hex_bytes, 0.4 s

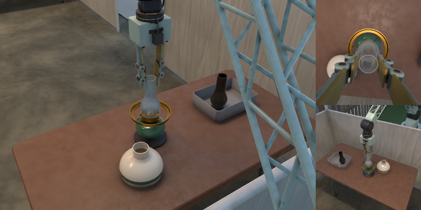R -22 590 942, 0 100 0, 86 0 51, 42. Camera 1611, 1 60 80, 100 -1 0

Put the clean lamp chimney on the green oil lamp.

8008008008008008008B3
